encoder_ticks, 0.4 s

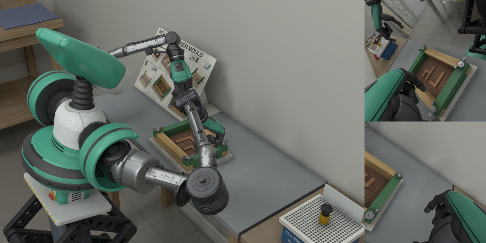R joints 117 74 -83 139 80 -92 72, 403 -206 174, -11 1 -99, 99 -13 -11, 39, tips 15 10 125, 15 84 125, 6 44 74, -10 40 66, -21 39 60. L joints 99 42 -71 81 117 -92 -73, 534 136 164, 11 0 -99, 41 91 5, 38, tips 15 -10 125, 15 -83 125, 6 -43 74, -10 -40 66, -21 -40 59. Torso joints 183. Base. Camera -400 -1174 1089, 49 68 -55, 81 -59 0
3384,2891,1105,3635,2962,1001,2865,39,15,10,125,15,84,125,6,44,74,-10,40,66,-21,39,60,3175,2529,1237,2975,3383,1006,1217,38,15,-10,125,15,-83,125,6,-43,74,-10,-40,66,-21,-40,59,183,0,0,2048

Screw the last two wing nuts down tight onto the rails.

3396,2993,1148,3601,3009,996,2728,39,15,10,125,15,84,125,6,44,74,-10,40,66,-21,39,60,3163,2724,1303,3158,3416,1087,1367,38,15,-10,125,15,-84,125,6,-43,74,-10,-40,66,-22,-40,59,183,0,0,2048
